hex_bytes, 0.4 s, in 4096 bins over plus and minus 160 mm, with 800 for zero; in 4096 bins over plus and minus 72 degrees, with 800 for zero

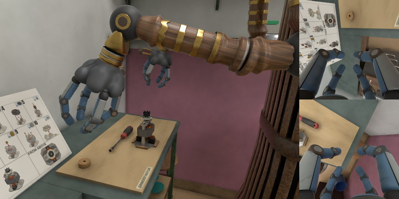R 30 224 1164, -22 96 17, 57 -2 82, 69, tips 0 -45 179, 44 0 179, 0 44 179, -45 0 179. L -173 223 545, -42 91 2, 81 36 47, 43, tips 0 31 179, 31 0 179, 0 -31 179, -31 0 179. Base. Camera 471, 1 27 96, 100 -4 0

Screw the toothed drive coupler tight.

A13BF88997EF8A5807A4F8008008008008008008008008008008008008048027FF800800800C7E800800800800800800800800800800800800800800800
